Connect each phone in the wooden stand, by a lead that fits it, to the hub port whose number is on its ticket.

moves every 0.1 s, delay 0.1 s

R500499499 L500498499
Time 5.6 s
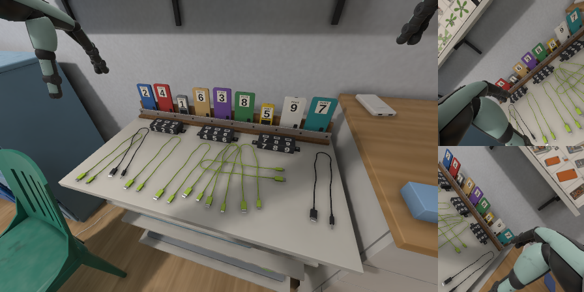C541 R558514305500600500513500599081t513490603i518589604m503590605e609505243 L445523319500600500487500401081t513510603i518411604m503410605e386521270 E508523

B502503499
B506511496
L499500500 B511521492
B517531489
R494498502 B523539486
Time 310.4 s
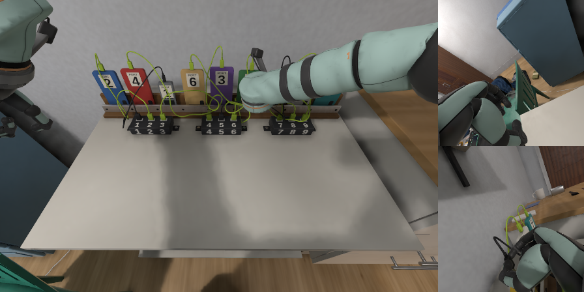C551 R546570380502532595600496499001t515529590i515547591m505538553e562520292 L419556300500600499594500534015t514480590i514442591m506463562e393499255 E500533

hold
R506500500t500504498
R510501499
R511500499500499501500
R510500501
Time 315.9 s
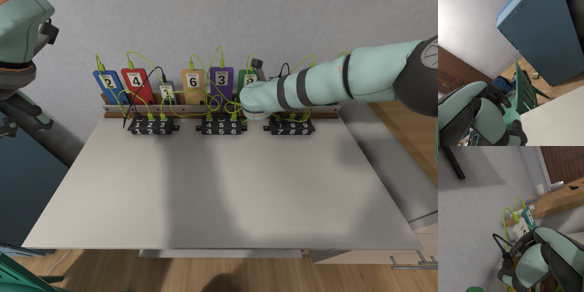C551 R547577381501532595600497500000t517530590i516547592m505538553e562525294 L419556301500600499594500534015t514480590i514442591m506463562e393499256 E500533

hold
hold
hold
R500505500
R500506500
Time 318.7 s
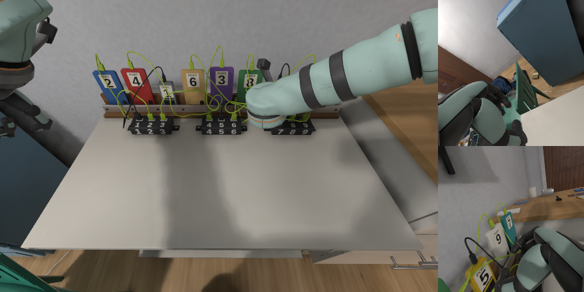C551 R547574357501554584600498501017t513519591i514559591m505536562e569510287 L419556300500600499594500534015t514480590i514442591m506463562e393499255 E500533

R521484456477500500500
R525484458477500500500
R528484458478501501500
R528484458477501501500e534491473
R528484459477501500500e536500476
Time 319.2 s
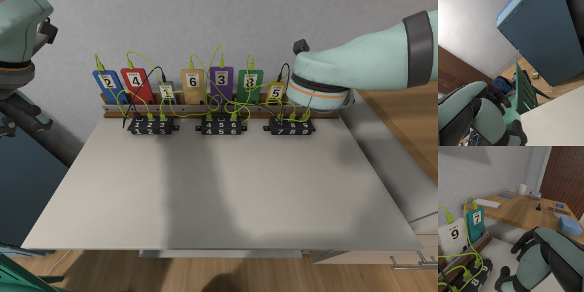C551 R560566333500583555600499501015t514520591i514559591m505537562e587496272 L419556301500600499594500534015t514480590i514442591m506463562e393499255 E500533

R528484460478501500500e535506477
R528484460477501500500e532509478
R527485460477501500500e528510479
R526486461479501500500e524509480
R522487466482500500500e517506483
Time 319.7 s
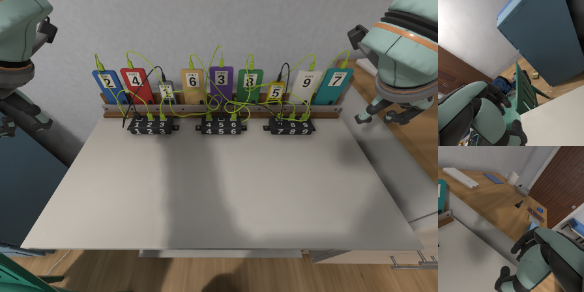C551 R575559310500598518600500500015t514520591i514559591m505537562e606499257 L419556301500600499594500534015t514480590i514442591m506463562e393498255 E500533

R518490473485500500500
R510494485491501499500
R503497495496501499500
hold
hold
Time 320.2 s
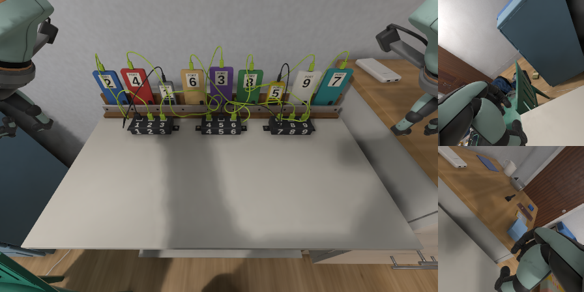C551 R581556301500600500600500500015t514520591i514559591m505537562e611500251 L419556301500600499594500534015t514480590i514442591m506463562e393499256 E500533

R490501509507500500500t500502500i500497500
R480504521514500500500t500500499i500499500
R474507528518500500500t501504499i501496499m500500499
R470508532521500500500t500503500i500498500m499500500
R469508534523500500500t500503499i500496499m500500499
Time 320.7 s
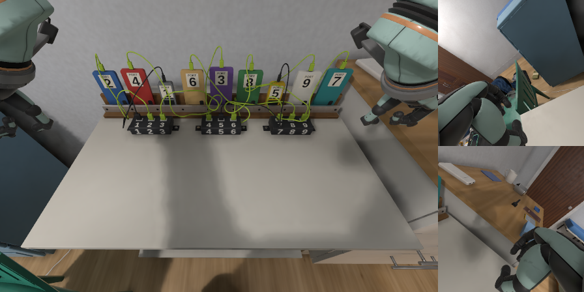C551 R572558311500598521600500500012t514522590i515556591m505537562e607500258 L419556301500600499594500534015t514480590i514442591m506463562e393499256 E500533

R469509534523500500500t500500501i500500501m500500501
R469509534523499501500t500501500i500498500m501500500
R469509534523499501500t500500501i500501500m500500501
R469510534523499500500
R470511535523499500500i500501500e462506526
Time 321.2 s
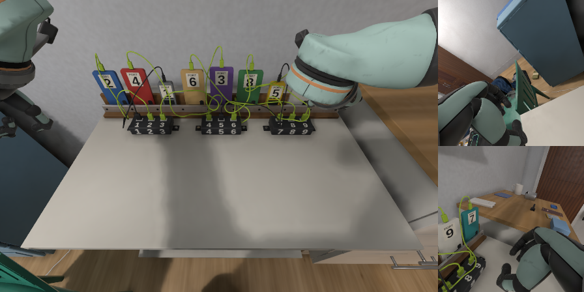C551 R555564332501581559600499499009t514524591i515555591m505537562e594504273 L419556301500600499594500534015t514480590i514442591m506463562e393499255 E500533

R473512537523500501500e457503522
R477512538523500501500e454505520
R483514541519499500500e461513519
R489514542515499500500e468520518
R496513540509499500500e477522515
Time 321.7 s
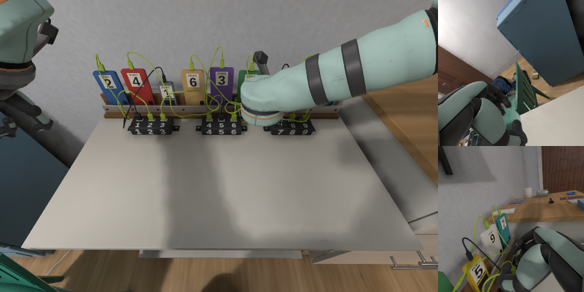C551 R543571355501554584600500499009t514524591i515555591m505537563e572508285 L419556301500600500594500534015t514480590i514442591m506463562e393499255 E500533

R501510536504499500500
R504507527
R504504519
R503501510
hold
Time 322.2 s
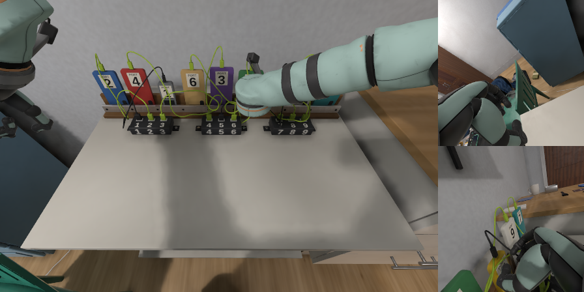C551 R543576370501549587600500499009t514524591i515555591m505537563e565517291 L419556300500600499594500534015t514480590i514442591m506463562e393499255 E500533

hold
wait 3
R502499499
hold
hold
hold
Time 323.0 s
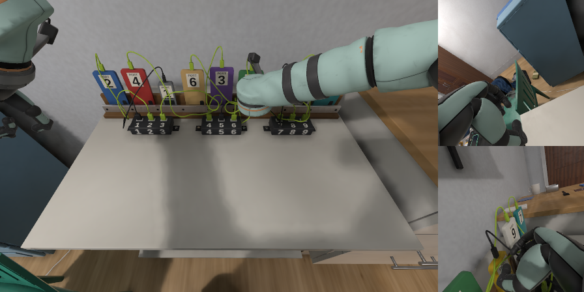C551 R543576371500549587600500500009t514524591i515555591m505537563e565518291 L419556301500600499594500534015t514480590i514442591m506463562e393499255 E500533

R506498509t500502499i500499500
R511497519501500501500t501504498i501497499m500500498
R510498521t500501499i500499500m500500499
R506498517t500499500
R502498509t500498501m500500501
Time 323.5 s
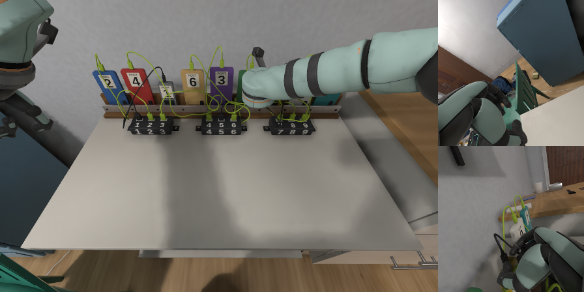C551 R547576379500548587600500499006t514526590i515554591m505537562e566521292 L419556301500600499594500534015t514480590i514442591m506463562e393499255 E500533

hold
hold
R501498499
Rt500503500i500498500
Rt500505500i500496501
Ri500495500
